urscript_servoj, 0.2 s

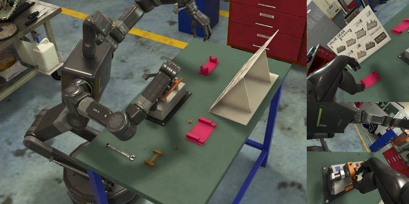R joints 108 34 -67 91 126 -93 -49, 448 -82 992, -1 0 -100, -43 90 0, 9, tips 15 30 124, 15 65 125, 7 44 74, -10 40 66, -22 39 59. L joints 141 55 -102 88 104 -75 12, 568 284 1062, 0 0 -100, -93 37 0, 46, tips 14 -16 125, 24 -76 125, 6 -77 125, -10 -40 66, -21 -39 59. Torso joints 152. Camera 797 -1372 2119, -22 71 -67, 97 23 -7
servoj([1.8878, 0.6001, -1.1767, 1.5904, 2.2057, -1.6217, -0.8490]) # right
rq_move(230) # right
set_thumb([0.015, 0.030, 0.124]) # right
set_index([0.015, 0.065, 0.125]) # right
set_middle([0.007, 0.044, 0.074]) # right
set_ring([-0.010, 0.040, 0.066]) # right
set_little([-0.022, 0.039, 0.059]) # right
servoj([2.4652, 0.9553, -1.7785, 1.5294, 1.8132, -1.3035, 0.2159]) # left
rq_move(134) # left
set_thumb([0.014, -0.016, 0.125]) # left
set_index([0.024, -0.076, 0.125]) # left
set_middle([0.006, -0.077, 0.125]) # left
set_ring([-0.010, -0.040, 0.066]) # left
set_little([-0.021, -0.039, 0.059]) # left
set_torso([0.152])

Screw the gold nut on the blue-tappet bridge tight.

servoj([1.8867, 0.6083, -1.1764, 1.6047, 2.1963, -1.6060, -0.8353]) # right
rq_move(241) # right
set_thumb([0.015, 0.034, 0.124]) # right
set_index([0.015, 0.061, 0.125]) # right
set_middle([0.006, 0.043, 0.074]) # right
set_ring([-0.010, 0.041, 0.066]) # right
set_little([-0.021, 0.039, 0.059]) # right
rq_move(132) # left
set_thumb([0.015, -0.016, 0.124]) # left
